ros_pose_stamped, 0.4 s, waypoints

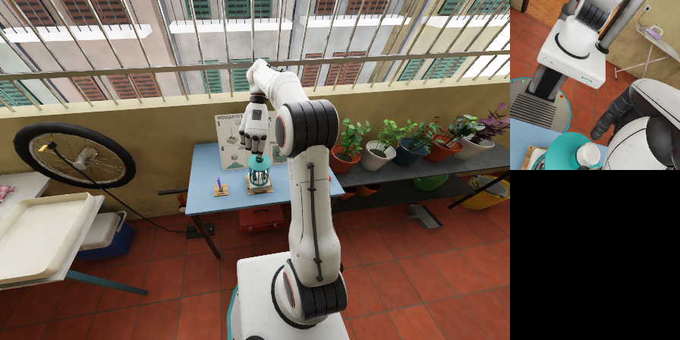R 554 41 1115, 0 0 -100, -96 29 0, 25, tips 21 34 177, 22 99 178, 9 62 105, -14 57 94, -30 55 85. Base. Head -9 49. Camera 19 145 1615, 65 -10 -75, -15 -99 0
pose: {position: {x: 0.5541, y: 0.0405, z: 1.1147}, orientation: {x: 0.596, y: -0.803, z: 0.001, w: 0.001}}
gripper: {position: 0.0253}
thumb: {thumb_x: 0.0214, thumb_y: 0.0338, thumb_z: 0.1767}
index: {index_x: 0.0218, index_y: 0.0992, index_z: 0.1779}
middle: {middle_x: 0.0091, middle_y: 0.0617, middle_z: 0.1051}
ring: {ring_x: -0.0138, ring_y: 0.0574, ring_z: 0.0937}
little: {little_x: -0.0305, little_y: 0.0552, little_z: 0.0846}
base: {forward: 0.0000, left: 0.0000, turn_left: 0.000}
head: {pan: -0.151, tilt: 0.851}

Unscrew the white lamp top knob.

pose: {position: {x: 0.5545, y: 0.0402, z: 1.1137}, orientation: {x: 0.596, y: -0.803, z: 0.000, w: 0.000}}
gripper: {position: 0.0072}
thumb: {thumb_x: 0.0214, thumb_y: 0.0463, thumb_z: 0.1767}
index: {index_x: 0.0219, index_y: 0.0870, index_z: 0.1780}
middle: {middle_x: 0.0090, middle_y: 0.0618, middle_z: 0.1054}
little: {little_x: -0.0302, little_y: 0.0552, little_z: 0.0847}
head: {pan: -0.152, tilt: 0.850}
